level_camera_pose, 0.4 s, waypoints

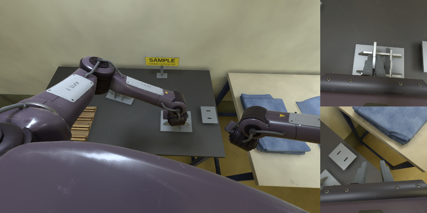R 352 610 219, 42 82 39, 68 0 -73, 30. L 71 695 364, 2 83 55, 100 0 -3, 5. Base. Camera 1626, 0 87 50, 100 0 0
R588653305542582539568500427030 L518674341502583555600500497005 B500500500

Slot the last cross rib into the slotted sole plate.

L518679341502583555600500496000
